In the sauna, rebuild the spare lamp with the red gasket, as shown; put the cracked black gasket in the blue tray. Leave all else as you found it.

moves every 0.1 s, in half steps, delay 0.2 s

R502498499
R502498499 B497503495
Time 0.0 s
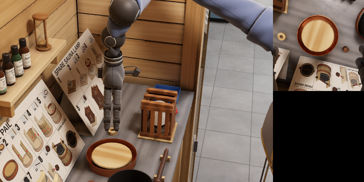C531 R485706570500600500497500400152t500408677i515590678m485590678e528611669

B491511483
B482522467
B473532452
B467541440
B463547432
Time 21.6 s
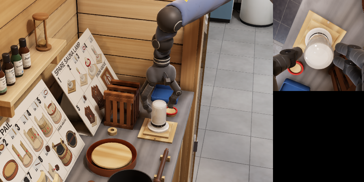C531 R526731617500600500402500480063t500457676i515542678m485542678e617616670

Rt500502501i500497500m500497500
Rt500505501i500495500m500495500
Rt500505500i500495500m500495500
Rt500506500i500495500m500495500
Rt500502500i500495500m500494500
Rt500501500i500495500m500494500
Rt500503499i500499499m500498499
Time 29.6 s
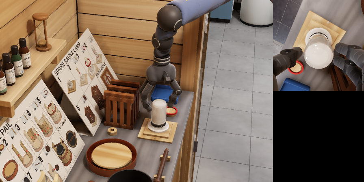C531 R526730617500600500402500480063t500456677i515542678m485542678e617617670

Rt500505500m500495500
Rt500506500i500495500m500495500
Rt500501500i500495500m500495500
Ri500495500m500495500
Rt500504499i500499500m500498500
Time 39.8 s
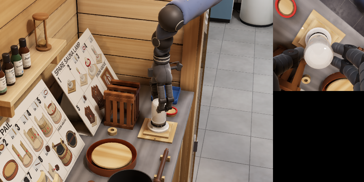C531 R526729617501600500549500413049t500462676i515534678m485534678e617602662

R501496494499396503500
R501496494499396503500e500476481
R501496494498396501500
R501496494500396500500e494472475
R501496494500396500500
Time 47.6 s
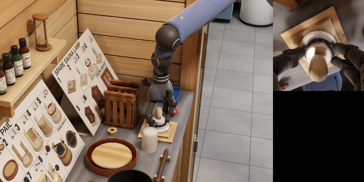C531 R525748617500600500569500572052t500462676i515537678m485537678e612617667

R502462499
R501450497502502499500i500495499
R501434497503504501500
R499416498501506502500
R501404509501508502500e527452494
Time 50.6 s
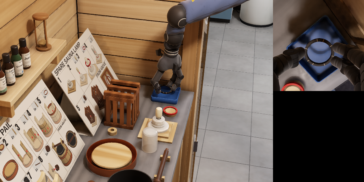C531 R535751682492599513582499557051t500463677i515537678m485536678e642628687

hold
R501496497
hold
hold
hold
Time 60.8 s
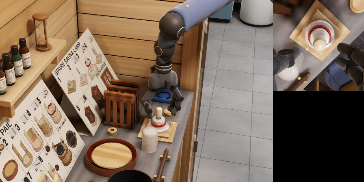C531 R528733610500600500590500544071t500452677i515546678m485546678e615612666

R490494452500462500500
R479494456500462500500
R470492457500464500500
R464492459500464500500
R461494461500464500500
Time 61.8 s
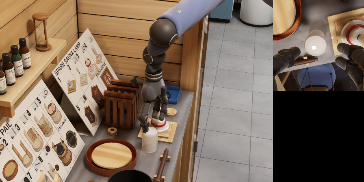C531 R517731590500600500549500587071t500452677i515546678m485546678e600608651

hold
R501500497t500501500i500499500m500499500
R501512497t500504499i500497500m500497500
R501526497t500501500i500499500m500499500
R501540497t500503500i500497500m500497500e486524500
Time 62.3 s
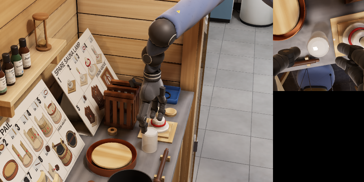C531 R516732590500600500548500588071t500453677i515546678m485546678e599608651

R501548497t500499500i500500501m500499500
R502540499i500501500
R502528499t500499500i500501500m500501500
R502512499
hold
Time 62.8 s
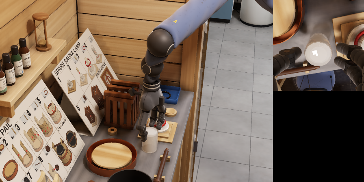C531 R516742590500600500548500587068t500454677i515545678m485544678e596614652

hold
hold
Rt500505500i500495500m500495500
hold
Rt500505500i500495500m500495500
Rt500505500i500495500m500495500
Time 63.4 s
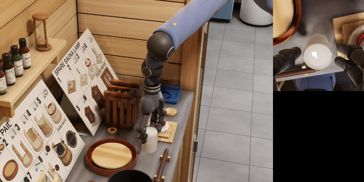C531 R516743590500600500548500587064t500456677i515543678m485543678e596614652

Rt500505500i500495500m500495500
Rt500499500i500495500m500495500
Rt500498500i500494500m500495500
Ri500494500m500500499
Ri500494500m500501500
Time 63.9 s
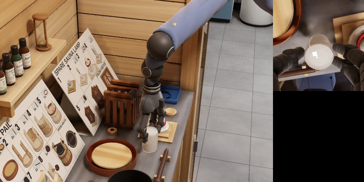C531 R516743590500600500548500587053t500460677i515536678m485536678e596614652

Rt500504499i500498499m500497499
Rt500510498i500495498m500492499
Rt500516497i500490497m500488498
R501486497t500516497i500489497m500489498
R502470499i500488497m500488497
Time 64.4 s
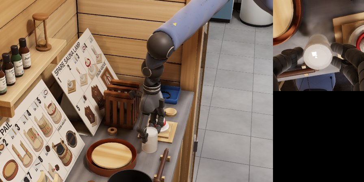C531 R516743590500600500548500587050t500461676i515533678m485534678e596614652

R504448507500494500500
R507430519500486500500
R509422525500476500500
R511430529500468500500e533454503
R509442530500464500500e532458501
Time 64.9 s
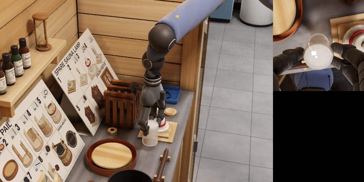C531 R517732593499600500543500590049t500462676i515532678m485534678e602607653

R510448531502464499500
R510452531502466499500
R513452532500466500500
R513454535500464500500
R514452536500464500500
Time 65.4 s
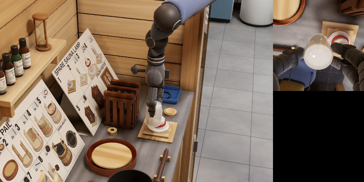C531 R520718601500600500512500599049t500462676i515532678m485534678e612596654

R513456539500466500500
R516464547502468499500
R516492547502472499500
R514528536500482500500e509514518
R511560524500492500500e495530518
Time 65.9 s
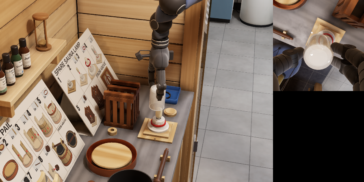C531 R524709613500600500481500598049t500462676i515532678m485534678e621591657

R505572511
R503564501
R502544496
R502524496
hold
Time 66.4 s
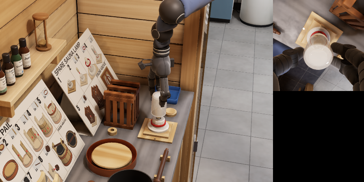C531 R525724617500600500475500597049t500462676i515532678m485534678e618598661

hold
hold
R501498497
R502504499
R500508500
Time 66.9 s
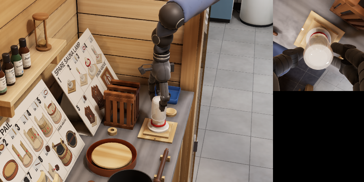C531 R525727617500600500476500597049t500462676i515532678m485534678e618599661

R500508500
R501508497
R502508496
R502494499
hold
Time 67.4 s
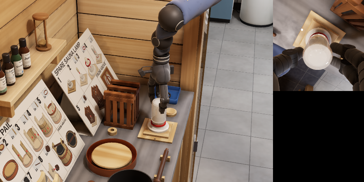C531 R525729617500600500475500597048t500461677i515531678m485533677e617601662

hold
hold
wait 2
R502496499500522500500
R502496499500546500500
R502496499502572499500
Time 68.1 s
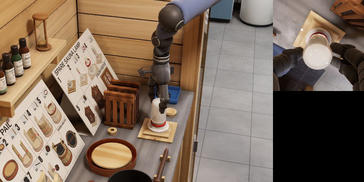C531 R525729617500600500481500598049t500461677i515531678m485533677e618601662

R502496499501590497500
R501496497499600498500e497528514
R501496497500600500500
R501496497502600499500
R501496497502600499500
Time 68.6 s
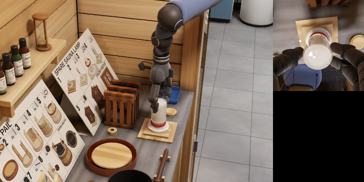C531 R525729618500600500556500583049t500461677i515531678m485533678e618607666

R501496497500600500500e498526511
R501496497500600500500
R499496498500600500500
R499496498502600499500e496528509
R498496497502600499500
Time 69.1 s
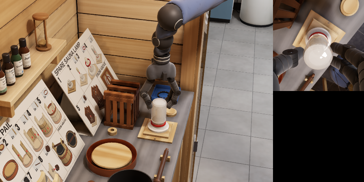C531 R526729617500600500600500508049t500461677i515532678m485533678e618614669

R498498497500600500500e495524508
R499496498500600500500
R499496498500602500500
R499498498500600500500e497524507
R497496499502600499500
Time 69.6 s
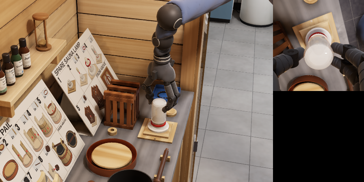C531 R526729617500600500567500426049t500462677i515533678m485534678e617620671

R497496499502600499500
R497498499500600500500e497522507
R497496499500596500500
R497496499500594500500e500490496
R497498499500596500500e501486494
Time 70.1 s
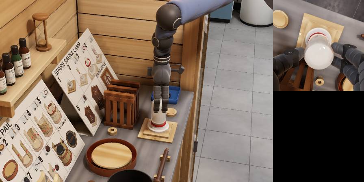C531 R526729617500600500484500401049t500463677i515533678m485534678e617624673

R497496499502598499500
R497498502502596499500
R497498502500594500500e499516506
R498496501501594502500e503488498
R499496503502594499500e502484496
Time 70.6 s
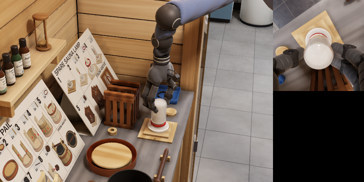C531 R526729617500600500415500448048t500462677i515533678m485534678e617625673

R499496503502590499500e499496498
R499498503500576500500e502486496
R499498503500558500500e502466489
R501496502500534500500
hold
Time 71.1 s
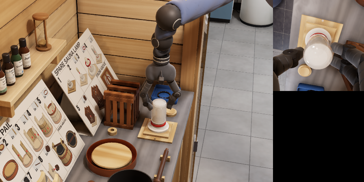C531 R525730617500600499402500517048t500461677i515532678m485533677e617619671

hold
hold
R501496497500500500500
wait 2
R502496499
R501496497
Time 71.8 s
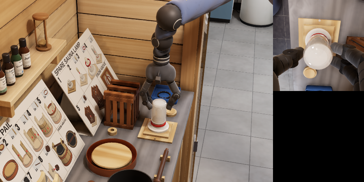C531 R525730617500600499403500524049t500461677i515532678m485533677e617618671

R501496497500500500500
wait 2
R502498499502498499500t500511497i500493498m500492498e498494497
R501498502503496501500t500503500i500498500m500498500e497484492
R501498502503496501500t500499500i500501500m500501500e499480491
R501498502500492500500t500498500i500502500m500502500e499482491
R503498501500476500500t500497500i500504500m500504500e500486493
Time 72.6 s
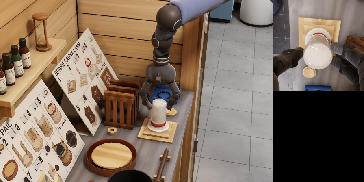C531 R525729617500600500402500522051t500460677i515533678m485534678e617615669

R502498499500456500500t500496500i500505500m500506500
R501496497500430500500t500496500i500508500m500506500e499484491
R500496496500410500500t500499500i500506500
R501496494501404502500
R502498496500408500500
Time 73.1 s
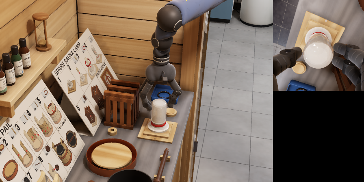C531 R525730617500600500404500474063t500455677i515541678m485540678e617610667

R502496499500408500500m500501501
R501496497498404501500
R501498497498400501500m500501500
R501498497501398502500e497480488
R501498497501398502500
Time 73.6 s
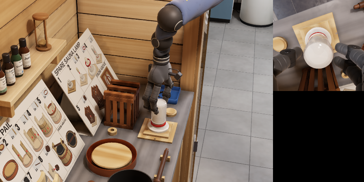C531 R525730617500600499458500409063t500456677i515542678m485542678e617606665

R501494497501400502500e498474482
R502498499500400500500
R501496497500398500500e498474482
R501496497498398501500
R502496496499400503500e498474482
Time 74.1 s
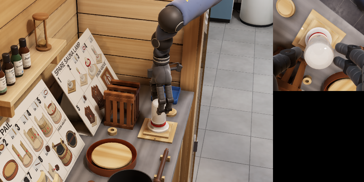C531 R525730617500600500547500412063t500456677i515542678m485542678e617599660

R501498497501400502500
R501496497501398502500e494474475
R501498497498398501500
R502496499498398501500e497474476
R501496497501398502500
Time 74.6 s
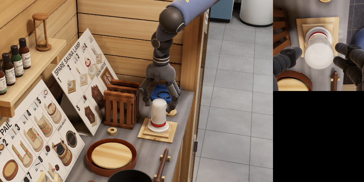C531 R525730617500600500599500484063t500456677i515542678m485542678e616591655

R501496497501398502500
R502498496498398501500e493476474
R501498497498396501500
R501496497499394503500
R502498496499394503500e491474468
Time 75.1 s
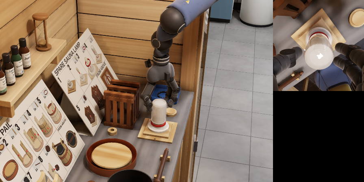C531 R525730617500600500572500570063t500456677i515542678m485542678e615583647

R502496499501410502500e495490484
R501496497501432502500e498516515
R502498499500458500500e501528528
hold
R501498497
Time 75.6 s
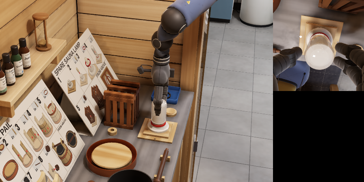C531 R525730617500600500508500600063t500456677i515542678m485542678e615582645

hold
Rt500502499i500498500m500499500
Rt500506499i500495500m500495500
Rt500505500
Rt500505500i500495500m500495500
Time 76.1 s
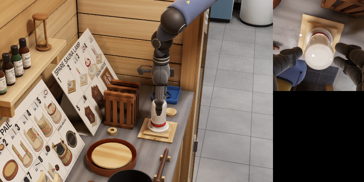C531 R525730617500600500507500600060t500458676i515540678m485541678e615582645

Rt500505500i500495500m500495500
Rt500499500i500495500m500495500
Ri500495500m500495500
Rt500505499i500497499m500498499
Rt500512498i500494499m500495499
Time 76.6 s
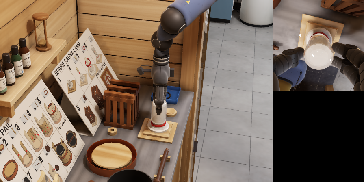C531 R525730617500600500507500600052t500460677i515535678m485535678e615582645

Rt500518496i500490498m500491498
Rt500516496i500490497m500490498
R501496497500514500500t500516496i500488497m500488497e501524523
R502496499500536500500e504552552
R502496499500564500500
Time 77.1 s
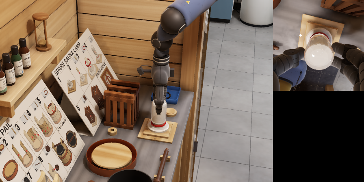C531 R525730617500600500511500599048t500464676i515534678m485535678e615583647

R502496499500586500500
R501496497502598499500
R501496497502602499500
R501496497502602499500
R502496499500602500500
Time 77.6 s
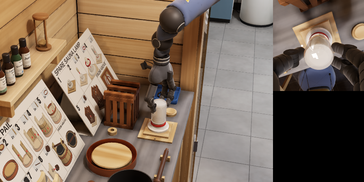C531 R525730617500600500576500565048t500463676i515534678m485534678e616594657

R501496497499602498500e498534520
R501496497501602497500
R501496497501602497500
R501496497502604499500e499530517
R501496497502602499500
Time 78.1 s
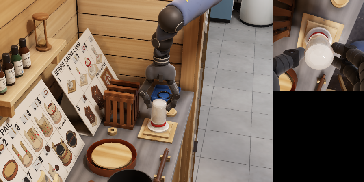C531 R525730617500600500598500479048t500464676i515534678m485535678e617603663

R501496497502602499500e497528514
R501496497499602498500
R501496497499602498500e497530514
R499496498499602498500
R498496497500602500500e498526511
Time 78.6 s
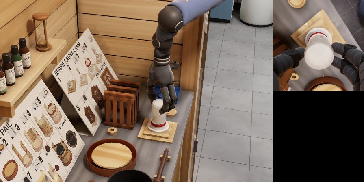C531 R526730617500600500541500409048t500464676i515534678m485535678e617610667

R498496497500602500500
R499496498500602500500
R499496498499602498500e496526509
R499496498499602498500
R496496498500602500500
